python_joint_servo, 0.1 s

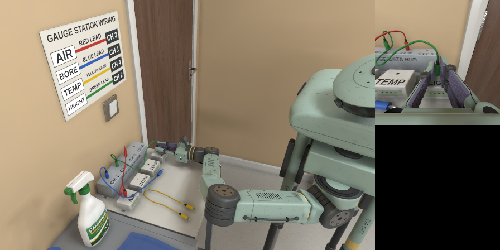R joints 43 101 105 112 -5 -76 71, 232 -692 61, 24 -97 -7, -97 -24 3, 11. Torso joints 607. Base. Camera 932 -78 780, -70 -46 -54, -55 83 0
arm.servo_j([0.746, 1.767, 1.833, 1.961, -0.081, -1.328, 1.237])
arm.gripper.move(0.011)
torso.move(0.607)
base.move(0.000, 0.000, 0.000)

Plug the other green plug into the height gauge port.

arm.gripper.move(0.028)
